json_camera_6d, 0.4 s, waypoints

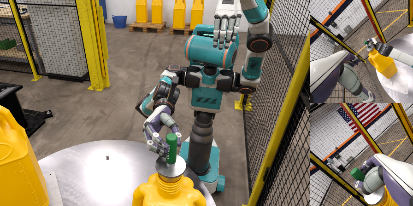R 40 104 577, 49 61 -63, -87 26 -42, 21, tips 15 30 122, 22 66 123, 4 66 123, -13 66 119, -28 64 108. L 205 -207 744, 1 84 55, 27 -53 80, 93, tips 15 10 122, 21 -103 119, 4 -105 123, -13 -106 119, -28 -101 98. Camera 1249, -1 -84 -55
{"right": {"position": [0.040, 0.104, 0.577], "rotation": [0.098, -0.749, -0.655, -0.869, 0.257, -0.424], "gripper": 0.021, "thumb": [0.015, 0.030, 0.122], "index": [0.022, 0.066, 0.123], "middle": [0.004, 0.066, 0.123], "ring": [-0.013, 0.066, 0.119], "little": [-0.028, 0.064, 0.108]}, "left": {"position": [0.205, -0.207, 0.744], "rotation": [-0.964, -0.138, 0.227, 0.266, -0.531, 0.805], "gripper": 0.093, "thumb": [0.015, 0.010, 0.122], "index": [0.021, -0.103, 0.119], "middle": [0.004, -0.105, 0.123], "ring": [-0.013, -0.106, 0.119], "little": [-0.028, -0.101, 0.098]}}

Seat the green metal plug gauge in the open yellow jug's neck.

{"right": {"position": [0.041, 0.106, 0.578], "rotation": [0.098, -0.750, -0.655, -0.869, 0.256, -0.423], "gripper": 0.007, "thumb": [0.018, 0.060, 0.109], "index": [0.021, 0.050, 0.118], "middle": [0.004, 0.056, 0.119], "ring": [-0.013, 0.061, 0.118], "little": [-0.028, 0.064, 0.108]}, "left": {"position": [0.205, -0.207, 0.744], "rotation": [-0.964, -0.138, 0.227, 0.265, -0.531, 0.805], "gripper": 0.093, "thumb": [0.015, 0.010, 0.122], "index": [0.021, -0.103, 0.119], "middle": [0.004, -0.105, 0.123], "ring": [-0.013, -0.106, 0.119], "little": [-0.028, -0.101, 0.098]}}
